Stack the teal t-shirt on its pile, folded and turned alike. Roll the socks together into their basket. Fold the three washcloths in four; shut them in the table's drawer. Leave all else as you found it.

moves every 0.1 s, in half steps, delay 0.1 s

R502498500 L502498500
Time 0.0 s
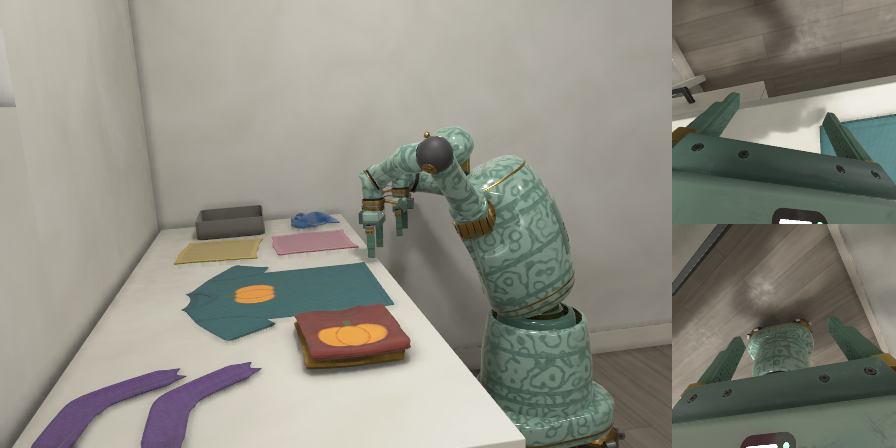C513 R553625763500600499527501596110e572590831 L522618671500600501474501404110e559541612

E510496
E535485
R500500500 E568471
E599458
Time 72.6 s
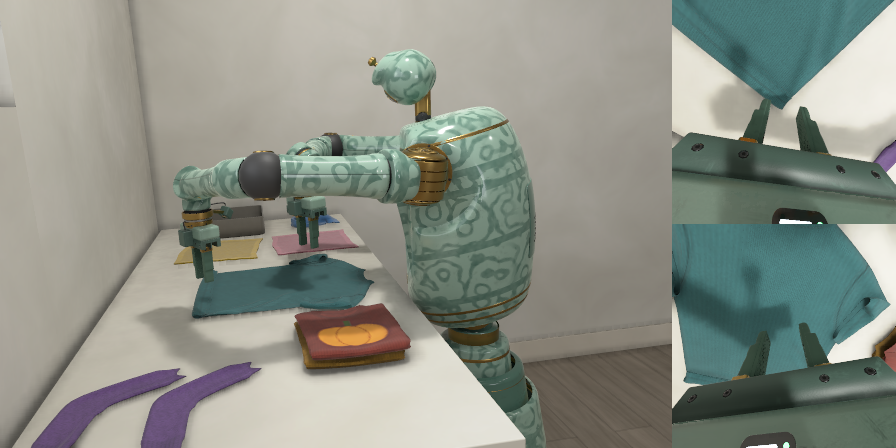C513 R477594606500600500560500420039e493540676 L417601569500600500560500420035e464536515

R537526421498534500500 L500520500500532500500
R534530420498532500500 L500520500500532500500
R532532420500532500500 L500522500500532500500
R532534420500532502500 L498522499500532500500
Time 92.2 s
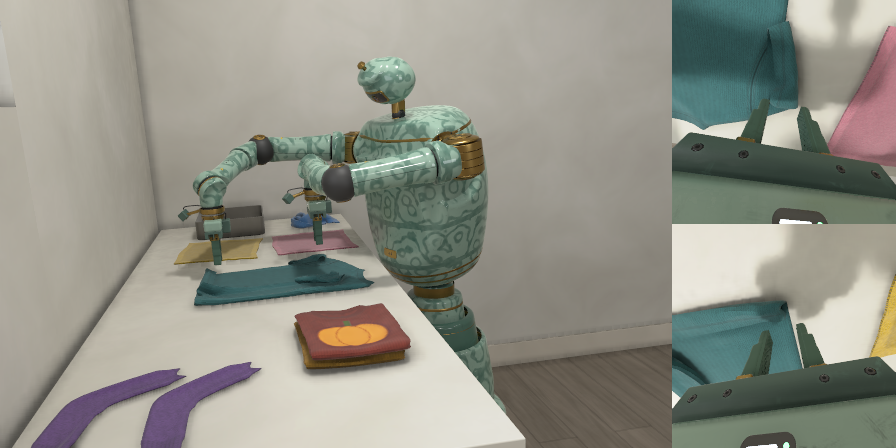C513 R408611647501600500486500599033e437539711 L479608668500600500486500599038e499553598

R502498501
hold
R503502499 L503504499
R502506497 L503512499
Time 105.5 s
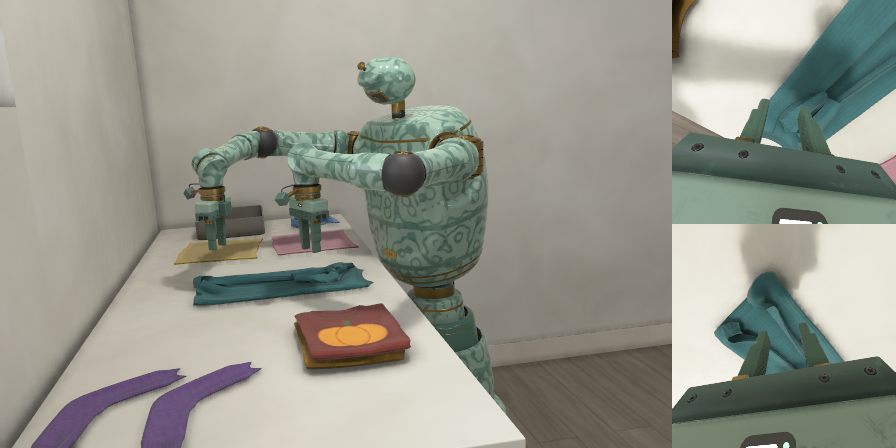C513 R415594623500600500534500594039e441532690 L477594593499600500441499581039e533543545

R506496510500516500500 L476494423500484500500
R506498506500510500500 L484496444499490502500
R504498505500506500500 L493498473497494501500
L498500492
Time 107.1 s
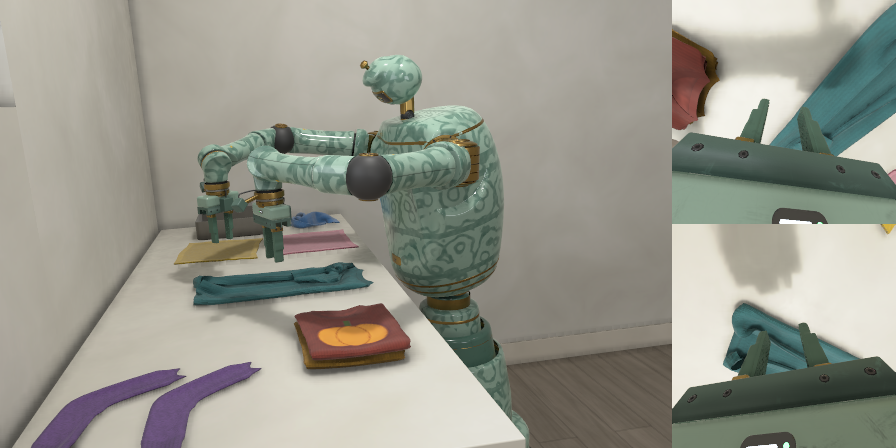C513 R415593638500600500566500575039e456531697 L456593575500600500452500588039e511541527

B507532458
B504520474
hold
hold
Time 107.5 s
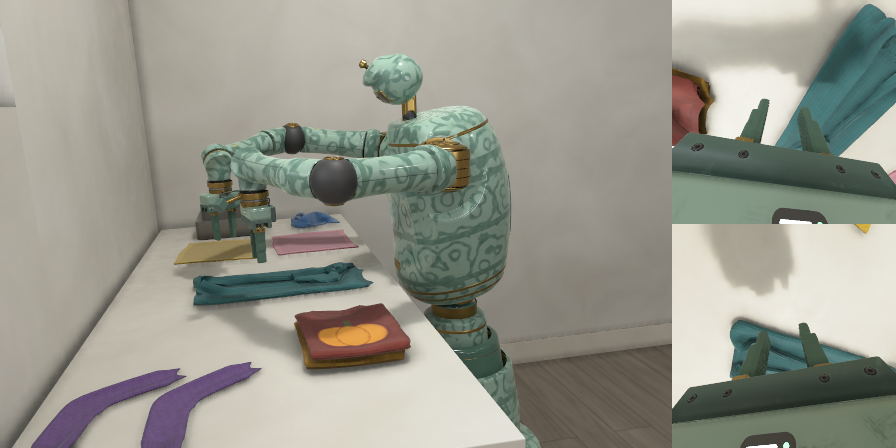C513 R416593643500600500576500565039e464531697 L448593576500600500464500593039e496541522

hold
hold
hold
hold
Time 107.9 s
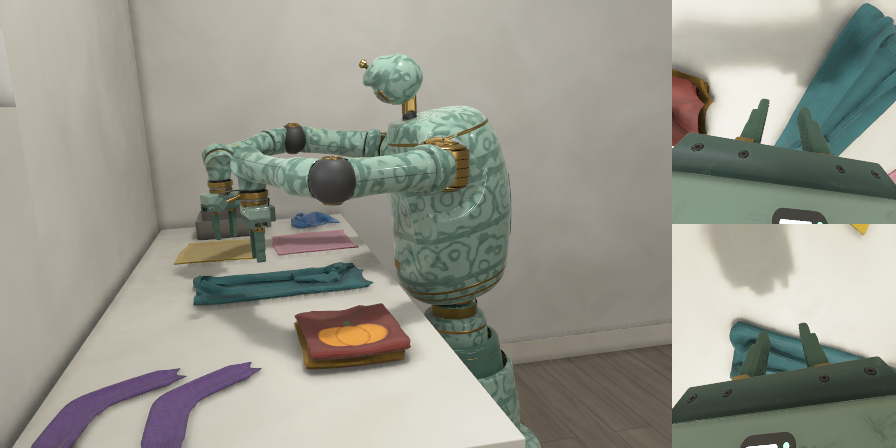C513 R416593644500600500576500565039e464531697 L448593577500600499464500593039e496541522

hold
hold
B503500500
B508501501
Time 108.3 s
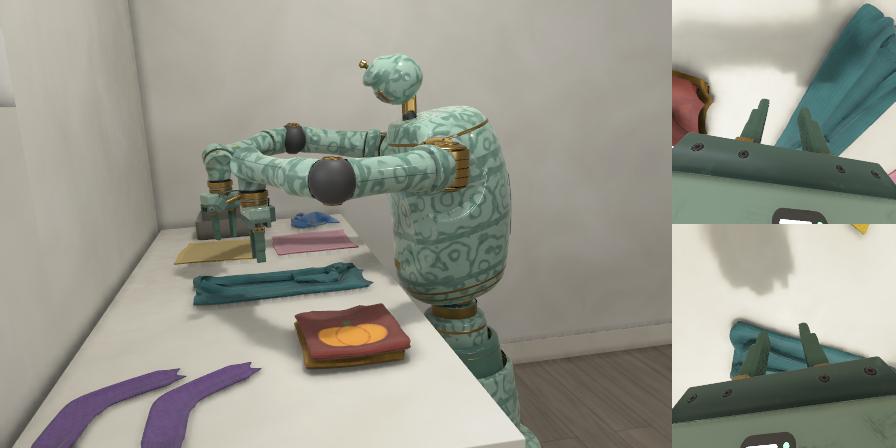C513 R416593644500600500576500565039e464531697 L448593577500600500464500593039e496541522

B512501501
B515501501
B516501501
B516502502
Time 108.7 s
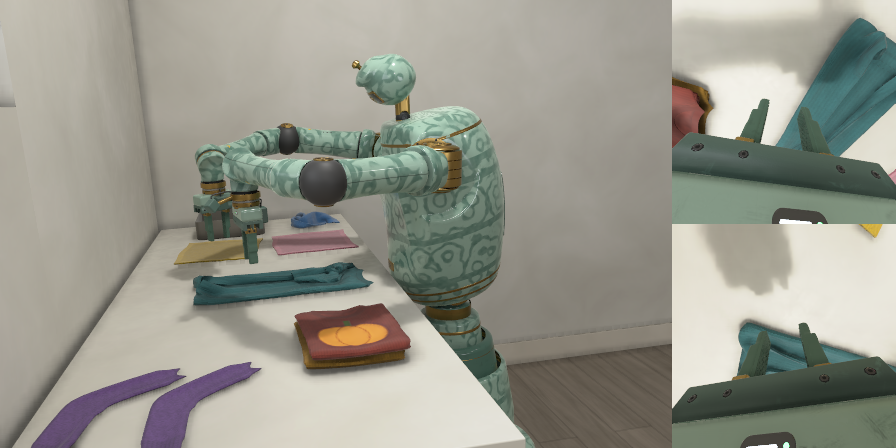C513 R411593642500600500575500566039e460531696 L443593575500600500464500593039e492541521

B515502502
B513501501
B509500500
hold
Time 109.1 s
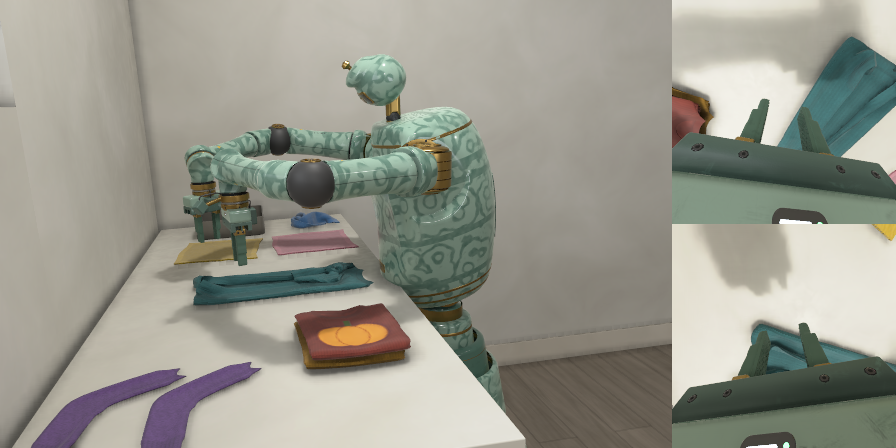C513 R405593640500600500575500566039e453531694 L437593573500600500463500593039e486541519

hold
hold
hold
hold
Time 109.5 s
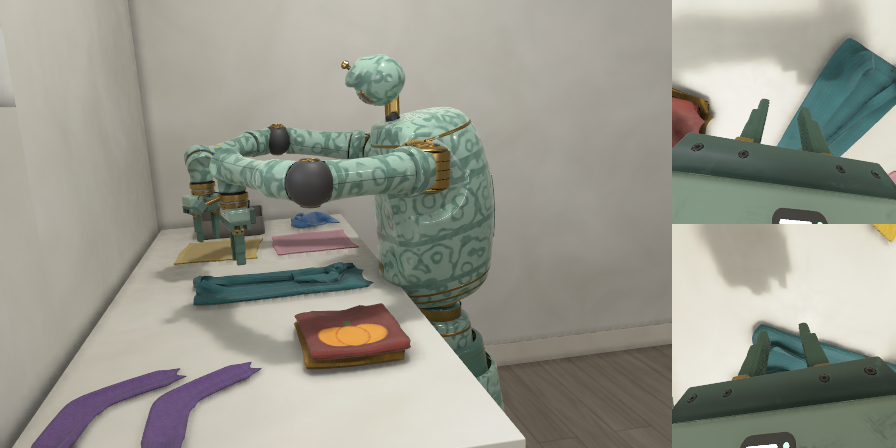C513 R405593640500600500575500566039e452531694 L437593573500600500463500593039e485541519

hold
hold
R504498499500504500503 L498498502500492500503
R507500495498506500500 L492500501502484500500
R507502493498510500500 L487502504502476500500
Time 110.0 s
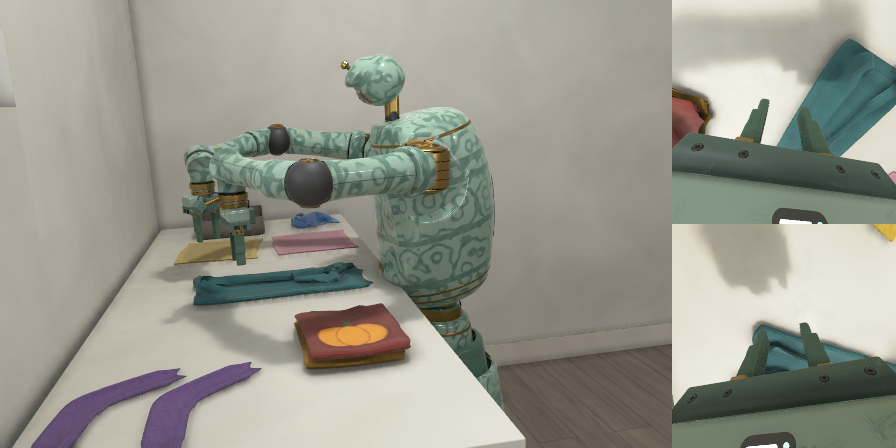C513 R405593640500600500576500565042e452531694 L437593573500600500461500592042e485541519

R507502491496512499500 L483502505504470501500
R510504489496514499500 L481502505504468501500
R507504491496514499504 L481504505504468499504
R506506489498514500500 L481506507502468498500
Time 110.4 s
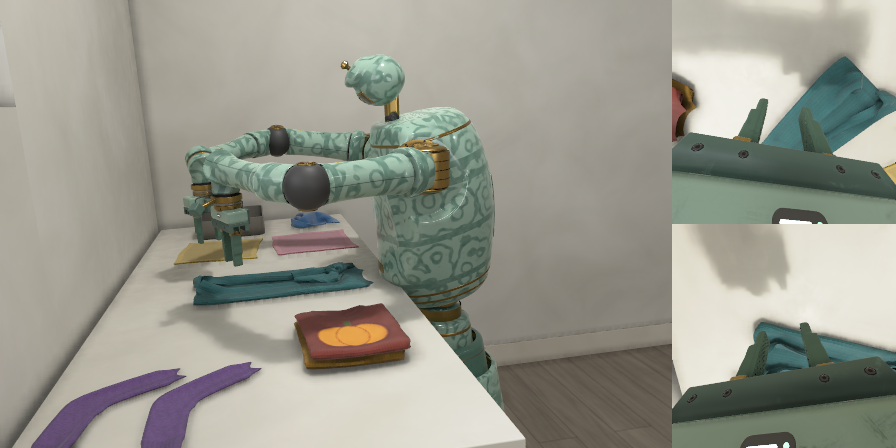C513 R406594638500600498581501558042e452532695 L433593574500600502443498582042e484543521

R506506489498514500500 L478506509502466500500
R506508489496514499500 L478508511504466501500
R506508489496514499503 L478508511504468501503
R504510488496514499500 L478510511504468501500
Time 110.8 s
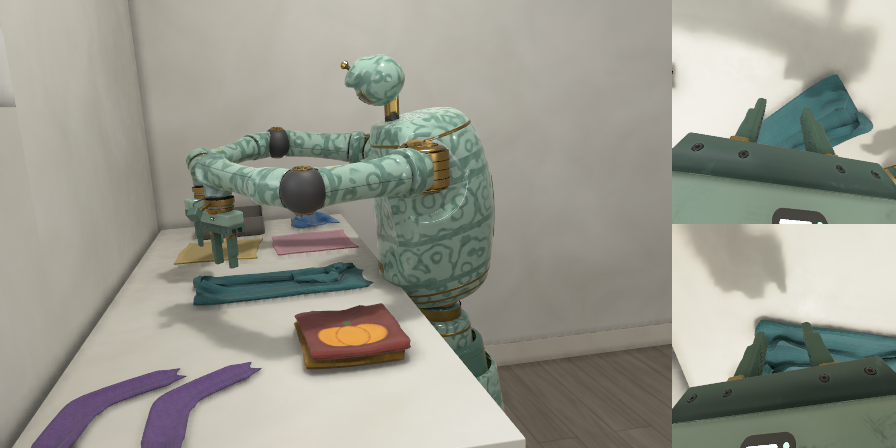C513 R407595636501600496587502550046e452534694 L429595576500600504425497566046e481545524

R502508486496514499500 L478508511504468501500
R502508486496514499500 L478510511504468501500
R502510486496514497500 L476510512504468499500
R500512488496514497500 L476512514504468499500
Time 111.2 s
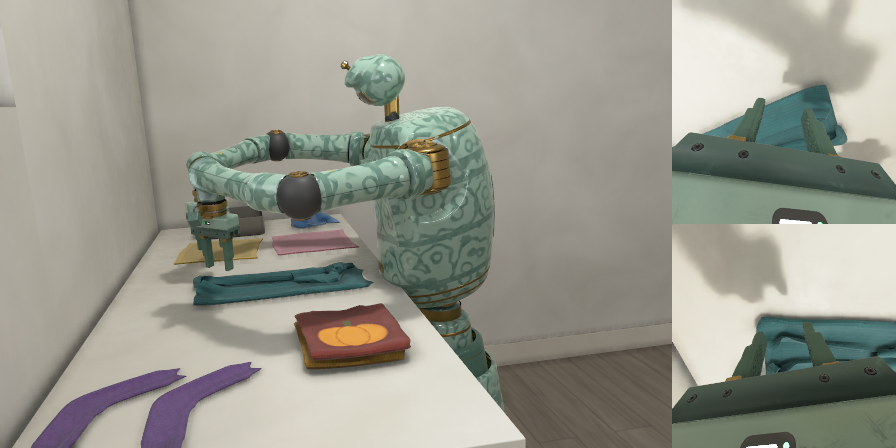C513 R407597633501600493592502540049e452536693 L424597578499600507411496546049e479548527

R498514486496514499500 L473514516504468499500
R497516483496514499500 L473516518504468499500
R495518483494512497500 L473518518505468497500
R492518485494512497500 L473520520505466497500
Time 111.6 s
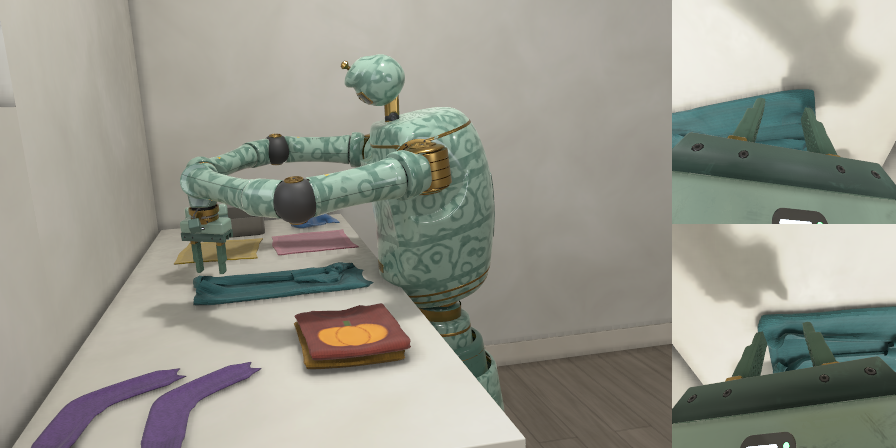C513 R407601630502600490595501530049e451539691 L418601581499599510403497524049e477551533

R490520484496514499500 L470522522504468499500
R489520482496514499500 L470522522506468499500
R487520482496514499500 L472522522506468499500
R490518484496510499500 L477518517504474501500
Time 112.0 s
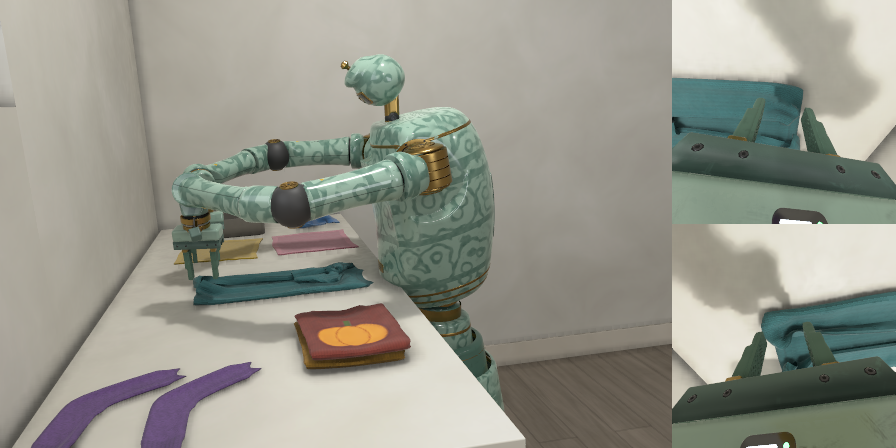C513 R404605626502599487598501521049e451543688 L412606586499599514400499499049e474555540

R494512489496508499500 L484512514502484500500
R497504495498504500500 L491504507500492500500
L498502502
hold
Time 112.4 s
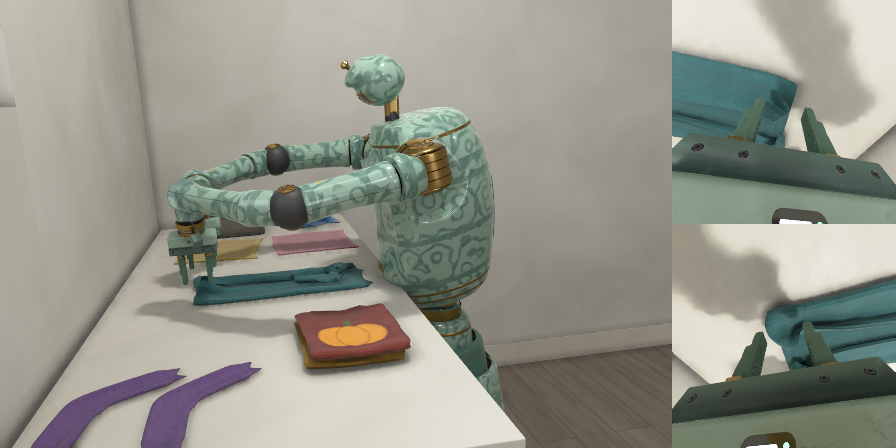C513 R403608624502599484599500515049e451545685 L408609589498599515401500485049e473557545

R502500500 L502498500
hold
hold
R500504500 L502506500
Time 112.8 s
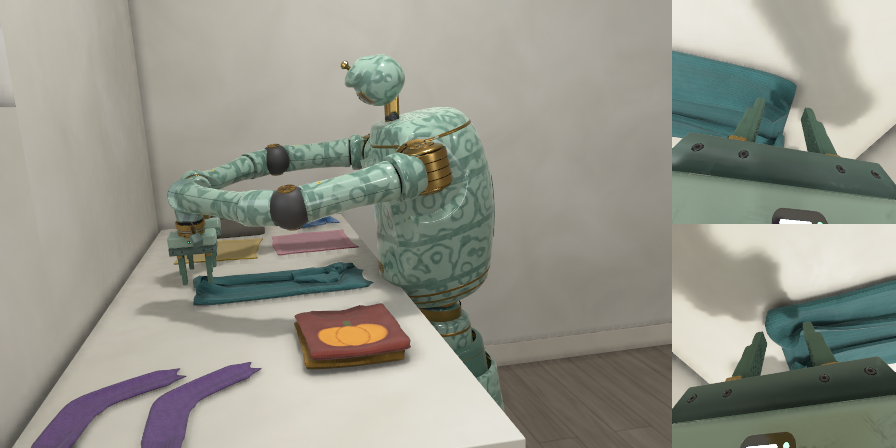C513 R403608624502599484599500515049e451545685 L408609589498599515401500485049e473557545

R500512500 L502514498
R498522500 L503524496502500500500
R498530500 L503528496
R498532498 L505530497
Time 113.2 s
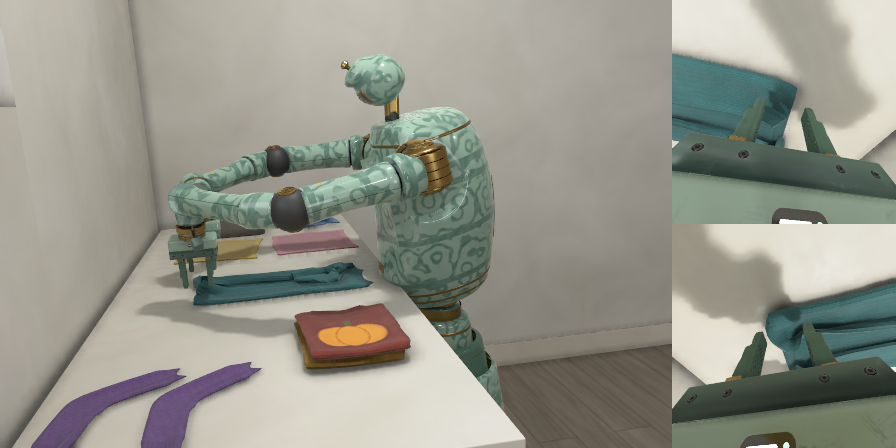C513 R402611624502599484599500515049e451547684 L408612588498599515401500485049e473559545

R498530500 L505530497
R498522500 L503524496
R498516500 L502516498
hold
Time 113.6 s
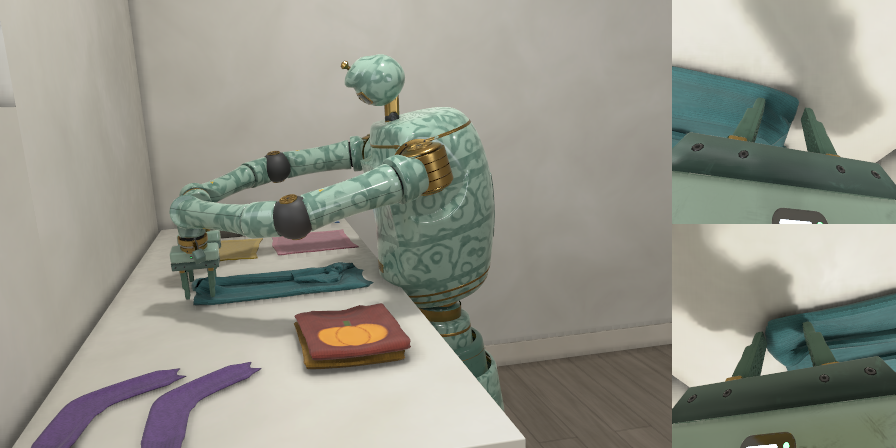C513 R401617624502599484599500515049e451551682 L408618588498599516401500485049e474562545

R502502500 L502502500
hold
hold
hold
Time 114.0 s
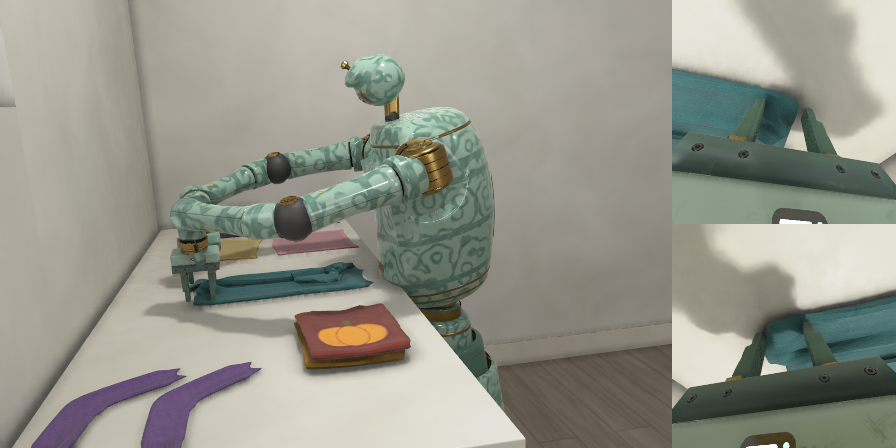C513 R401618624502599484599500515049e451551682 L409619588498599516401500485049e474563545

hold
R500500500 L502500500
R500504498 L502504500
R502506498 L500506500
R502504500 L500504500
R502504500 L500504502
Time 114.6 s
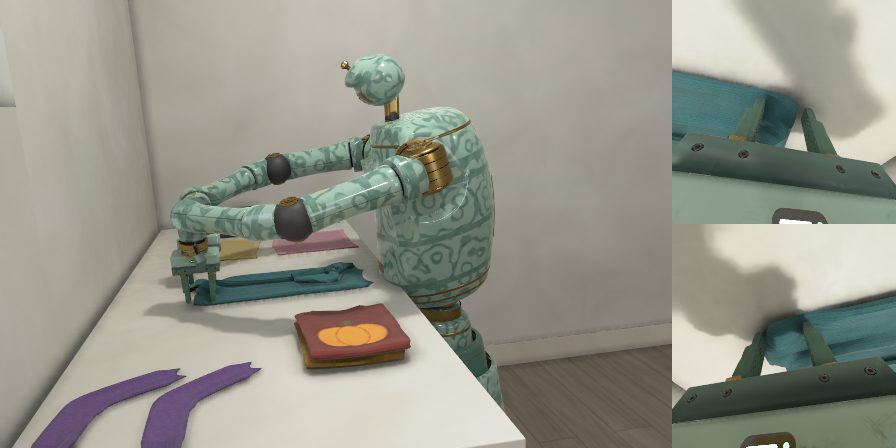C513 R401619624502599484599500515049e451552681 L409620588498599516401500485049e474563545

L502506502
R500504498 L502506502
L500504500
L500506500
